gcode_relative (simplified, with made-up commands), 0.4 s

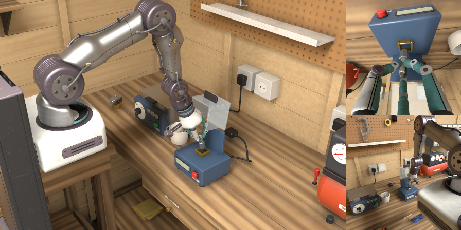R 482 -54 152, 41 -5 -91, 56 80 20, 5, tips 0 -9 122, 7 4 123, -9 5 123. Camera -270 -896 899, 52 69 -51, 79 -61 -1

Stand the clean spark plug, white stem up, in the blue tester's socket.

G91 G1 X1.0 Y1.0 Z-7.7 A0.0 B0.0 C0.0 S0.0
M100 (middle) -0.3 -1.1 0.3
